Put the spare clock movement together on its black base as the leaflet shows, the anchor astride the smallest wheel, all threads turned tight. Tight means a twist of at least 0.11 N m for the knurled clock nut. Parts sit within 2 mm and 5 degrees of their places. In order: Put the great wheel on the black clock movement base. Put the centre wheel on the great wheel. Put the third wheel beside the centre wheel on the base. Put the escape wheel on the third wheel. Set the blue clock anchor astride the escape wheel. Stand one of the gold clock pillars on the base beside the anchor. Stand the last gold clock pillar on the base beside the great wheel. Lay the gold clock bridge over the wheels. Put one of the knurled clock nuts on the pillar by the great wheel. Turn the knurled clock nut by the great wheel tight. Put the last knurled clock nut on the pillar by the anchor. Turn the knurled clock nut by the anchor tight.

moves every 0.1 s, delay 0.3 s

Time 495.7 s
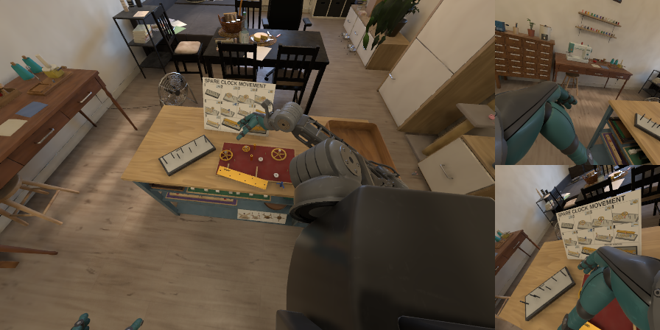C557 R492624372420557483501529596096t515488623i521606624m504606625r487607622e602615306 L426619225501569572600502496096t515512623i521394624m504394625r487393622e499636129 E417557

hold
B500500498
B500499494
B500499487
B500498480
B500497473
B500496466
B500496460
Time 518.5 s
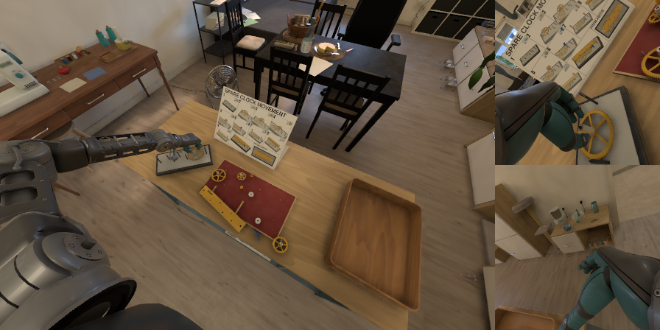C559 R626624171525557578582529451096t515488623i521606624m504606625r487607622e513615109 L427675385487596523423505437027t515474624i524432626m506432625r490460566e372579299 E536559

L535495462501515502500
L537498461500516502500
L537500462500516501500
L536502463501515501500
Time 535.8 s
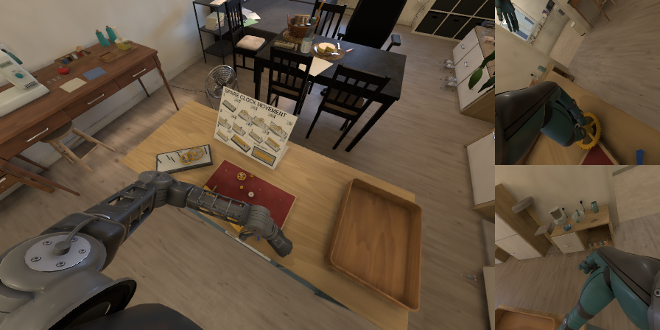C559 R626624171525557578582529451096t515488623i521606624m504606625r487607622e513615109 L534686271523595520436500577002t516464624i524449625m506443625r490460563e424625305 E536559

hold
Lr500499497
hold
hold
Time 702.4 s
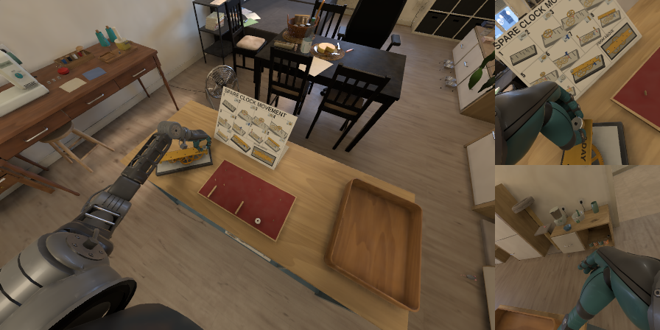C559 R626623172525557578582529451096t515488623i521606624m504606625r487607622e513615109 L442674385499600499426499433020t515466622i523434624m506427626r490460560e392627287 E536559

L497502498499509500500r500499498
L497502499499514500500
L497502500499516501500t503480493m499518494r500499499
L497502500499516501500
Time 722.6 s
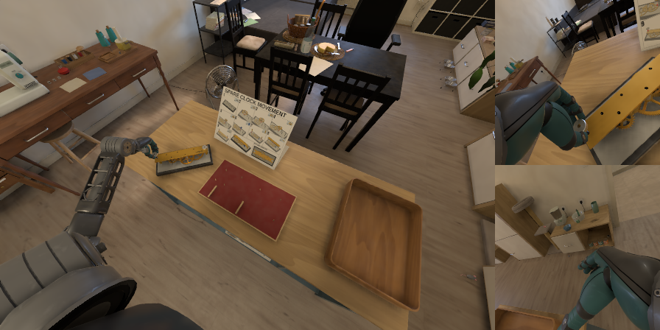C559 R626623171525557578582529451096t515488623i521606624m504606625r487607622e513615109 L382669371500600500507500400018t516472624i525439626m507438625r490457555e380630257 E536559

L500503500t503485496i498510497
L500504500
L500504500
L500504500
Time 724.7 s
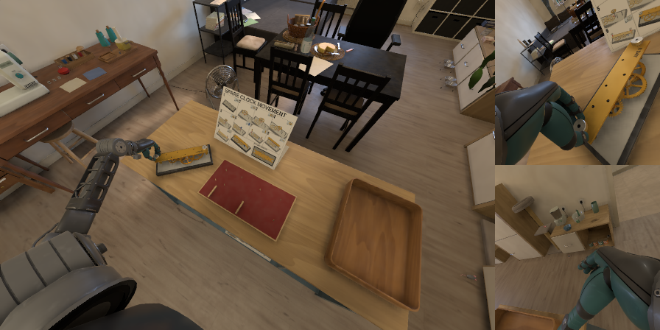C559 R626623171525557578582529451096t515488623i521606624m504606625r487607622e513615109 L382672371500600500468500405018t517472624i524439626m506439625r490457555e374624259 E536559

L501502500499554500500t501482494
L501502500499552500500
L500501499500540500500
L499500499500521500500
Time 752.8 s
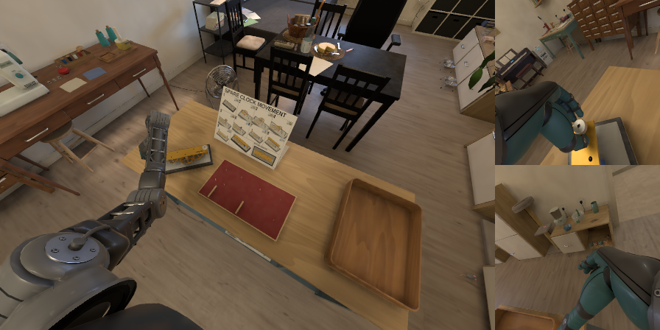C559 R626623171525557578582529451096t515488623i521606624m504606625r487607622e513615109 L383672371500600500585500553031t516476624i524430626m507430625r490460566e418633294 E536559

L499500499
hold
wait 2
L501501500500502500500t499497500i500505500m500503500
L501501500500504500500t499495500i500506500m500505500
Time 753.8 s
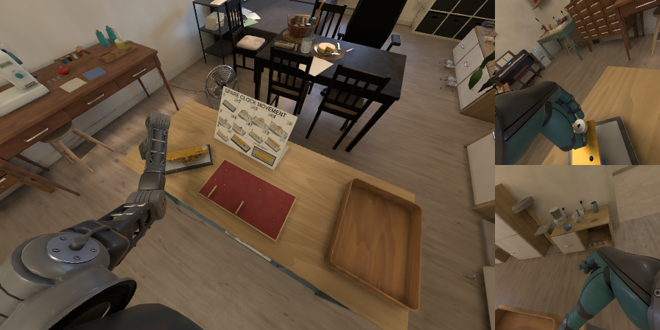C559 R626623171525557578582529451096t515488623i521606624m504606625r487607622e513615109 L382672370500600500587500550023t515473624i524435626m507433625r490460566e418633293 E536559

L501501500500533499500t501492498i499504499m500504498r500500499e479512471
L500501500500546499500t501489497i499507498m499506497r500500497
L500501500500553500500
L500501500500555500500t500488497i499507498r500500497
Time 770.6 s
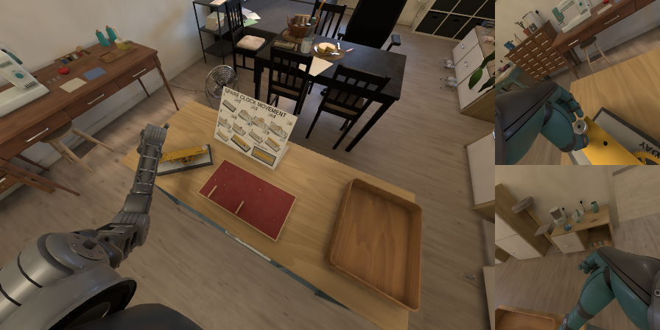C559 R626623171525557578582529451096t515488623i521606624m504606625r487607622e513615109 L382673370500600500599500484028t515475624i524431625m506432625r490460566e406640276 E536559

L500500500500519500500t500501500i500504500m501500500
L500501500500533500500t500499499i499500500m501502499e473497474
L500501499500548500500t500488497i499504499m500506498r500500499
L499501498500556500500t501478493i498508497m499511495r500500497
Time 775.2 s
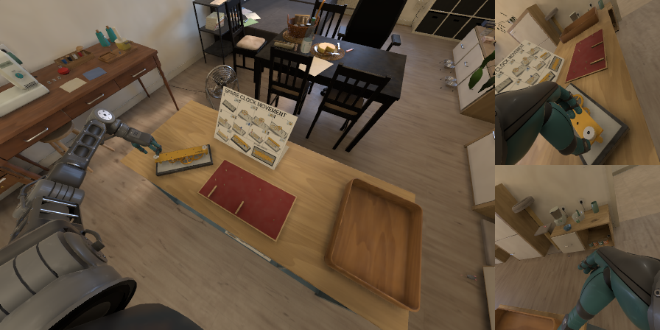C559 R626623171525557578582529451096t515488623i521606624m504606625r487607622e513615109 L383661370500600506400500505046t515484625i524422625m506422625r490460566e372605287 E536559

L511498470508500500500
L508499478506500500500
L504500489
hold
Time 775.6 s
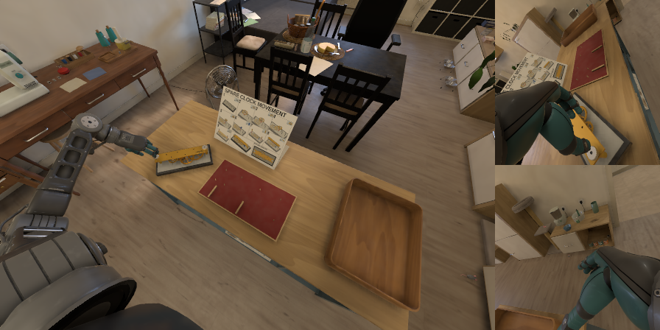C559 R626623171525557578582529451096t515488623i521606624m504606625r487607622e513615109 L387652358501598521400500505046t515484625i524422625m506422625r490460566e367612267 E536559

L501500500
hold
hold
hold
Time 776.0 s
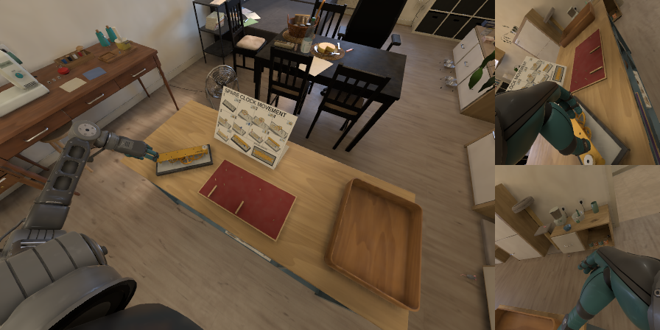C559 R626623171525557578582529451096t515488623i521606624m504606625r487607622e513615109 L389652354501597525400500505046t515484625i524422625m506422625r490460566e367615259 E536559

hold
hold
L500501501
hold
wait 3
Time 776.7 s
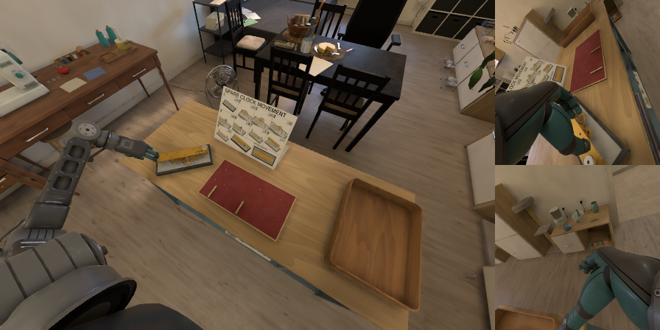C559 R626623171525557578582529451096t515488623i521606624m504606625r487607622e513615109 L389652354501597525400500505046t515484625i524422625m506422625r490460566e367615259 E536559

hold
hold
hold
hold
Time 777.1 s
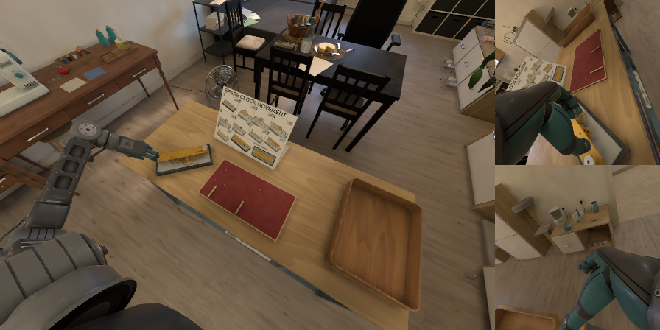C559 R626623171525557578582529451096t515488623i521606624m504606625r487607622e513615109 L389653354501597525400500505046t515484625i524422625m506422625r490460566e367615259 E536559

hold
hold
hold
hold
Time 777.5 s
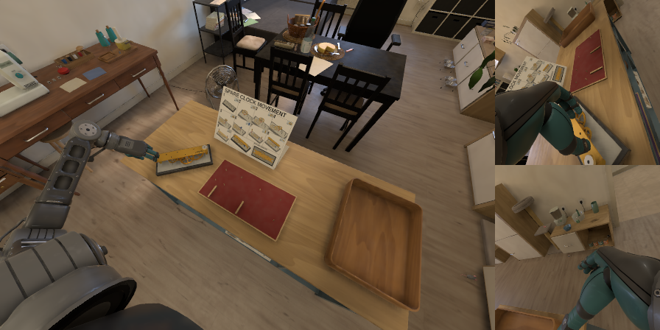C559 R626623171525557578582529451096t515488623i521606624m504606625r487607622e513615109 L389653354501597525400500505046t515484625i524422625m506422625r490460566e367615259 E536559

done
